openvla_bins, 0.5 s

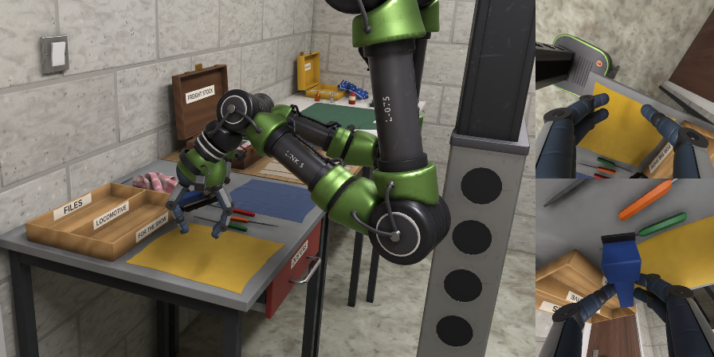R -157 26 1387, -36 93 -5, 73 24 -64, 19, tips 0 -18 145, 12 18 147, -12 18 147. L -126 91 1061, -5 94 33, -100 -6 1, 43, tips 0 31 145, 12 -29 147, -12 -29 147. Base. Camera 1381, 5 -94 -33

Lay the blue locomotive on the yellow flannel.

142 156 66 131 81 111 9 128 128 128 128 128 128 128 128 128 128 128 128 128 128 128 88 128 128 128 128 128 128 128 128 128 128 128 128
